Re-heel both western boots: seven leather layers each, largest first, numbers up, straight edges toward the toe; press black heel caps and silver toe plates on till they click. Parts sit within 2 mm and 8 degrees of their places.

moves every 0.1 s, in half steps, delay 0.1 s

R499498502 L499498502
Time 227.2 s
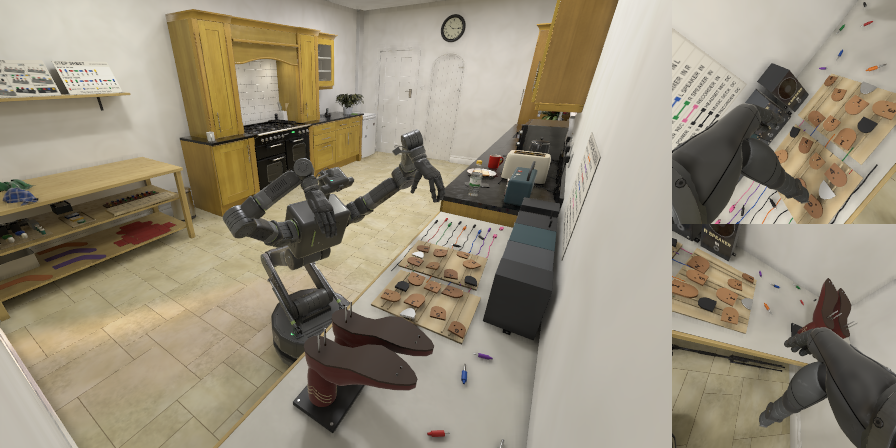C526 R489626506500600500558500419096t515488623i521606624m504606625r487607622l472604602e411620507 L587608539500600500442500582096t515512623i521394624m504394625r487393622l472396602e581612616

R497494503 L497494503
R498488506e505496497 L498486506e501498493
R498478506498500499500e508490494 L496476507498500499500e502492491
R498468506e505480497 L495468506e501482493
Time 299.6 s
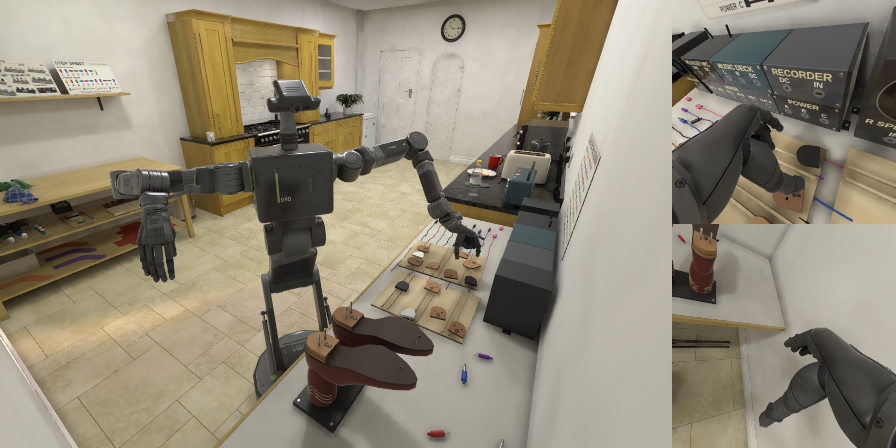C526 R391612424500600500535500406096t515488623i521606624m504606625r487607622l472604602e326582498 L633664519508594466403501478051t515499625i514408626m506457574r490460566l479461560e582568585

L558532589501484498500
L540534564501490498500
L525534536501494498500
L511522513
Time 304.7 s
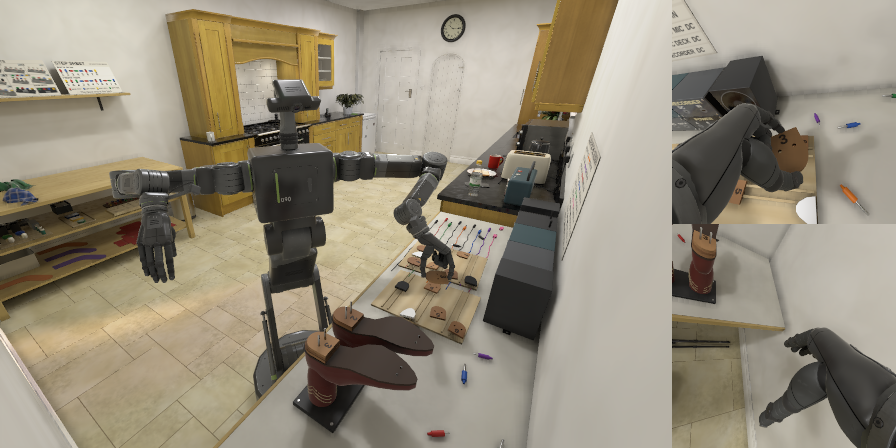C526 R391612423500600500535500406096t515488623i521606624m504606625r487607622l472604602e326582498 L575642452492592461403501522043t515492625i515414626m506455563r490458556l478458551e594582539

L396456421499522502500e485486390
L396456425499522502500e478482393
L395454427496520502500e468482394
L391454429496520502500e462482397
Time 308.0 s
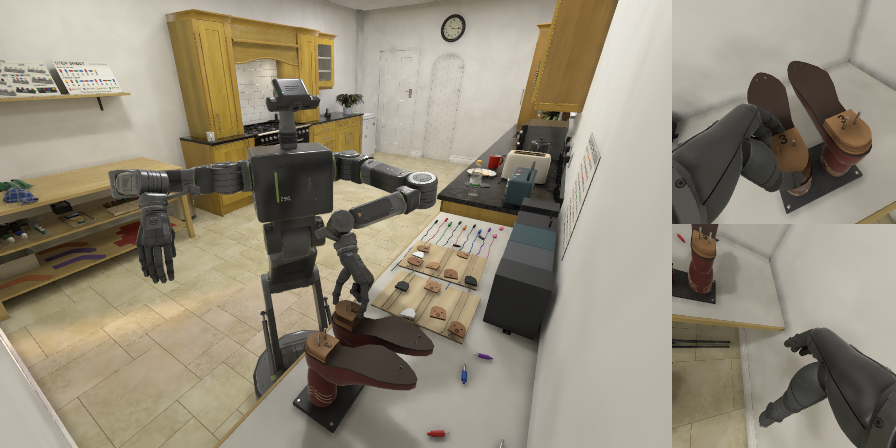C526 R391612423500600500535500406096t515488623i521606624m504606625r487607622l472604602e326581498 L508637409473589464421501562043t515492625i515414626m506455563r490458556l478458551e568583483

Re501506498 L502510501
hold
hold
hold
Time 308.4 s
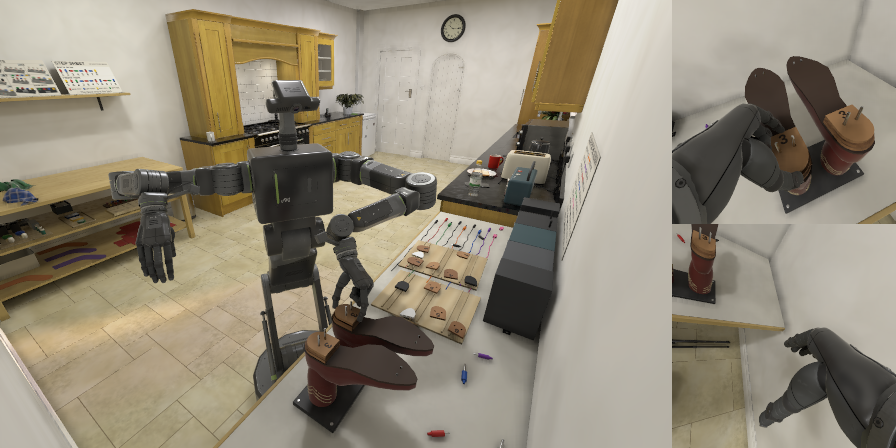C526 R390612423500600500535500406096t515488623i521606624m504606625r487607622l472604602e326581498 L508639409473589464421501562043t515492625i515415626m506455563r490458556l478458551e567583483

hold
Lt500496500i500504500
L501498503t499500500i500501500
Lt500501500i500499500
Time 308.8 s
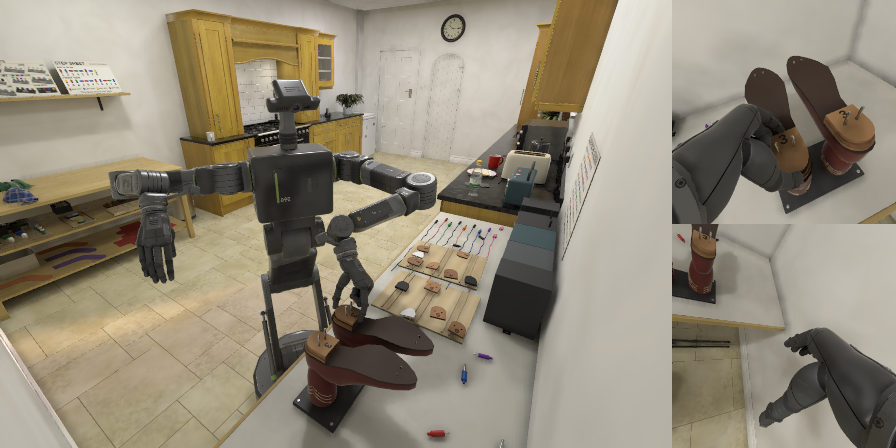C526 R391612423500600500535500406096t515488623i521606624m504606625r487607622l472604602e326582498 L508639409473589464421501562043t515493625i515414626m506455563r490458556l478458551e567583483

L502494501t500502500i500498500
L502470501t500502500i500498500
L506442501t500503500i500497500
L526422507501500498500t500503500i500496500m500501503r500501502l500501502
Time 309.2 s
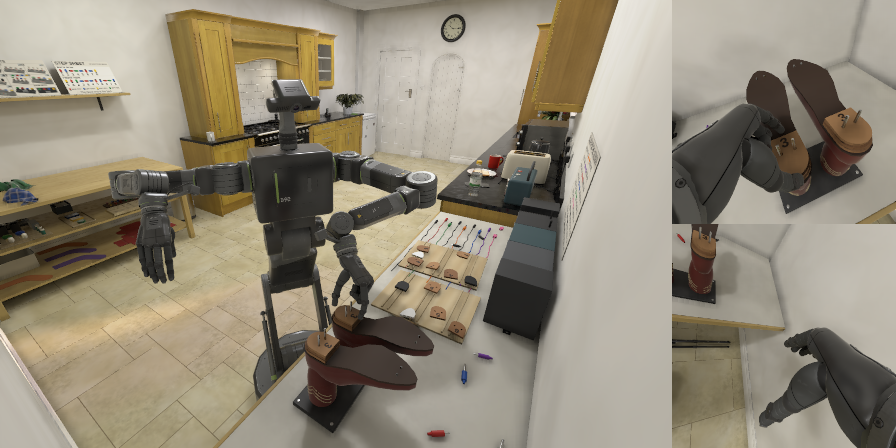C526 R391612423500600500535500406096t515488623i521606624m504606625r487607622l472604602e326582498 L508635409473589464421501562046t515495625i515412626m506455563r490458556l478458551e568582483

L553420513504500498500t500503500m500502507r500501504l501502503
L590450522505500496500i500498500m500502507l501502506
L617494527505500496500i500499500m500501507r500501506l500501503e564492576
L605554524504500498500m500500505e553520570
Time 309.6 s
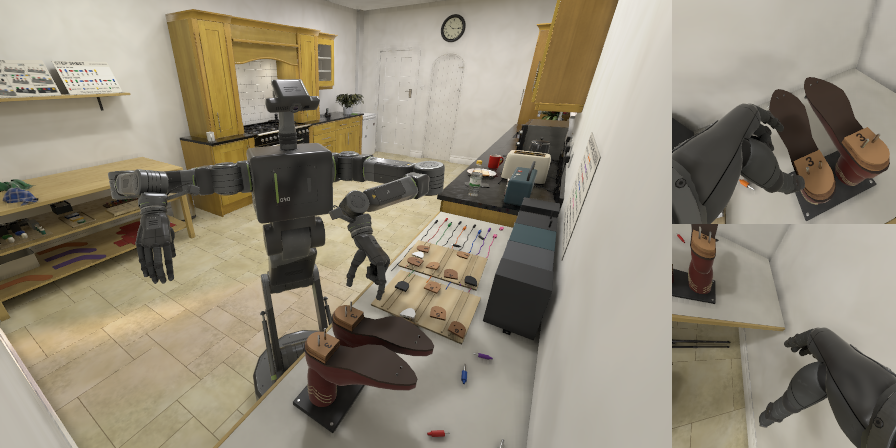C526 R390612423500600500535500406096t515488623i521606624m504606625r487607622l472604602e326582498 L521623412475591466421501561050t515498625i515408626m506457569r490459560l479460555e575575490

Re499502502 L584596520504502498500r500500504l500500502e533540550
L576610521505502496500m500499502r500500502e527548544
L588594521503500495500r500500502e529534553
L601590531505500496500l500500502
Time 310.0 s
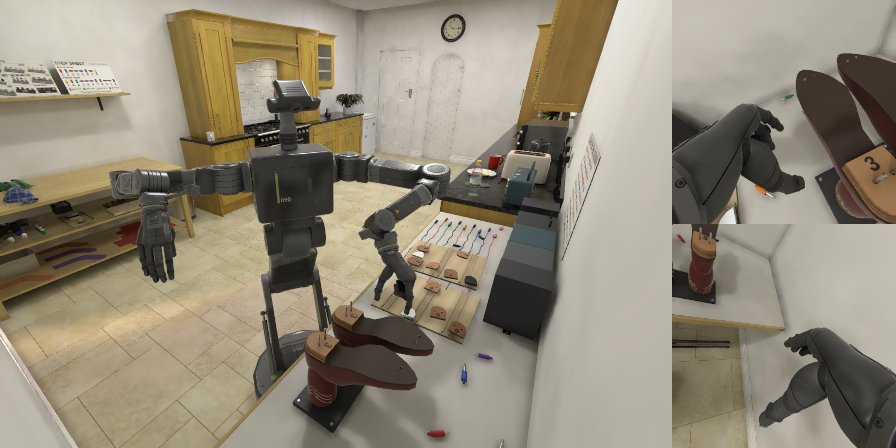C526 R391612423500600500535500406096t515488623i521606624m504606625r487607622l472604602e326582498 L540642417477592469422501562051t515498625i515408626m506456574r490460565l478460558e584581503

L611578537505500496500
L617560546506500494500
L619538551506500494500e526496577
L621518559506500494500e523486582
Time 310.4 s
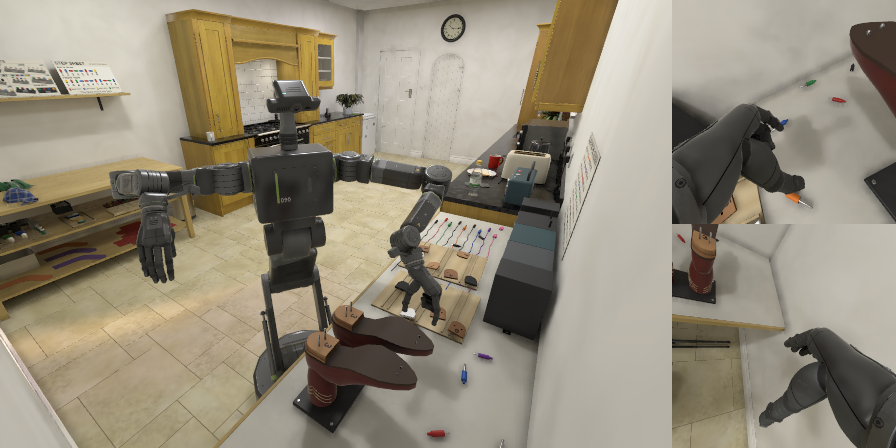C526 R391612423500600500535500406096t515488623i521606624m504606625r487607622l472604602e326582498 L563657425480594473422501563051t515498625i515408626m506456574r490460566l478460559e590587517

L617504569509500494500e520482587
L609500583509500494500e516482594
L599502595509502494500
L583502606510502492500
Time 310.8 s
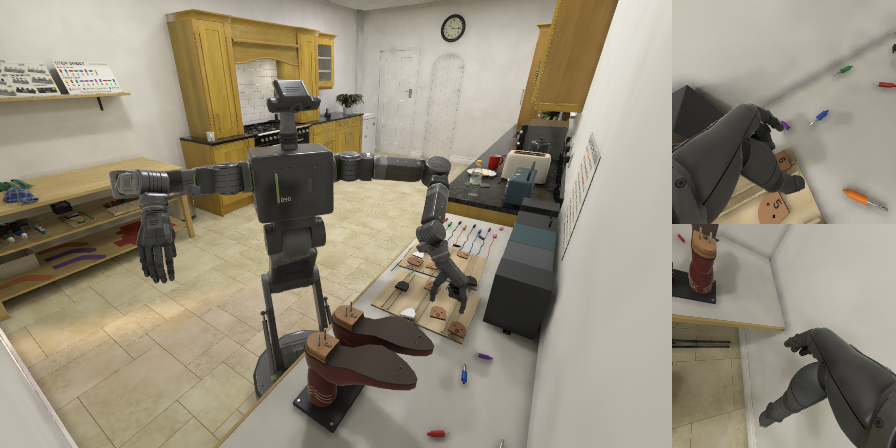C526 R391612423500600500535500406096t515488623i521606624m504606625r487607622l472604602e326581498 L587659441484596478422501563051t515498625i515408626m506456574r490460566l478460559e594583536

L568504619510500492500
L547506627510500492500
L529508633509502494500
L514510635509502494500
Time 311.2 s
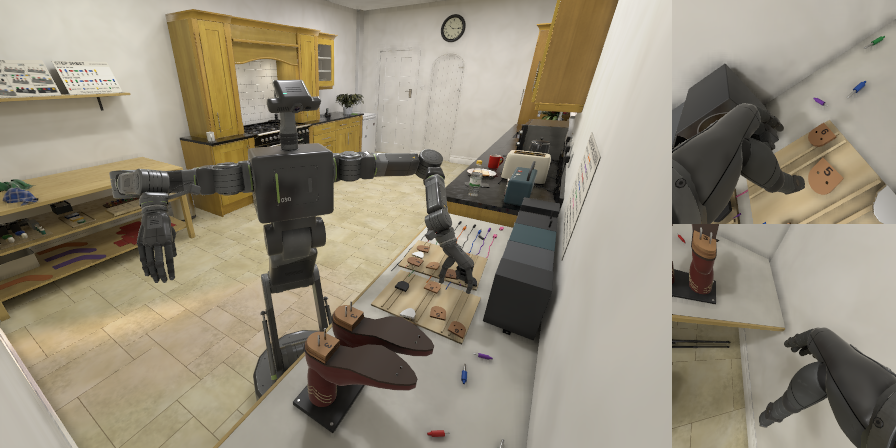C526 R391612423500600500535500406096t515488623i521606624m504606625r487607622l472604602e326582498 L601660467490598485423502564051t515498625i515408626m506456574r490460566l478460559e593582559

L501512634509500494500
L488514635509500494500e448488613
L480514633508502495500e437486607
L473516633508502495500e427480605
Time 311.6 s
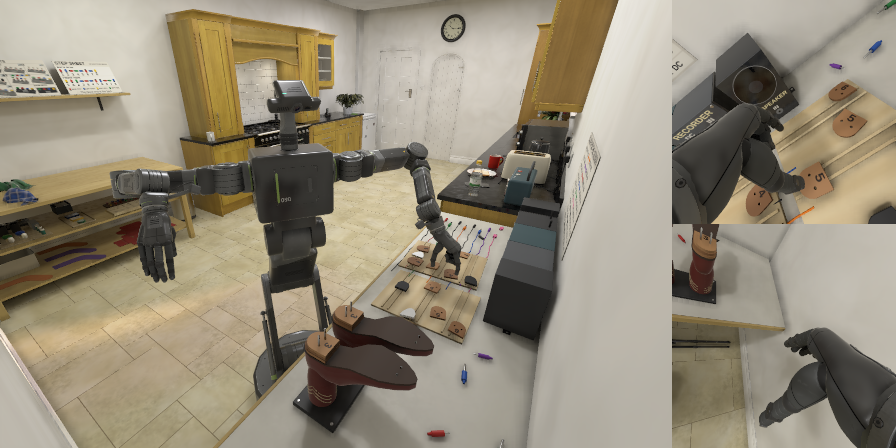C526 R391612424500600500535500406096t515488623i521606624m504606625r487607622l472604602e326582498 L600662496495599490423502564051t515498625i515408626m506456574r490460566l478460559e584580584

L469518631508500495500e420476597
L466522629509500496500e414478588
L464522628508500495500
L462522620508500495500
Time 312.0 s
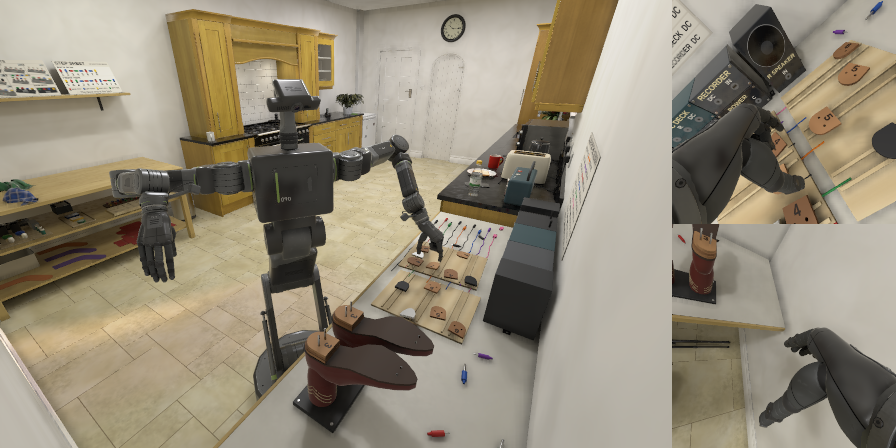C526 R391612424500600500535500406096t515488623i521606624m504606625r487607622l472604602e326581498 L593667528499600496424502565051t515498625i515408626m506456574r490460566l478460559e562575609

L466524606507502497500
L476530574
L488534542503500499500
L497524517
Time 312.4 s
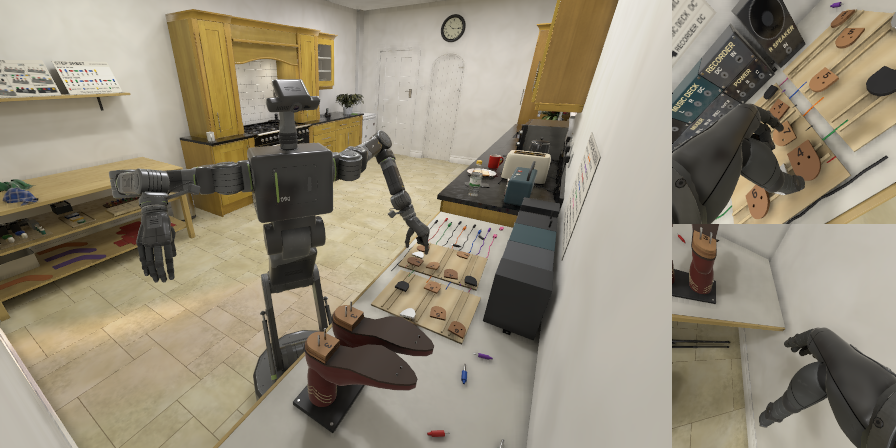C526 R390612424500600500535500406096t515488623i521606624m504606625r487607622l472604602e326581498 L587672544501600499424501565051t515498625i515408626m506456574r490460566l478460559e550573616

hold
hold
L501498498
hold
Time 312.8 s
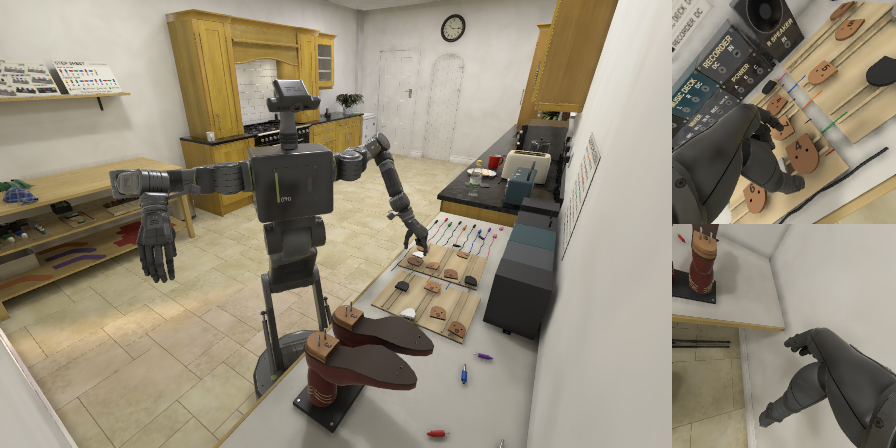C526 R391612423500600500535500406096t515488623i521606624m504606625r487607622l472604602e326581498 L587674546501600499424501565051t515498625i515408626m506456574r490460566l478460559e548575617

hold
hold
L500500496
hold
hold
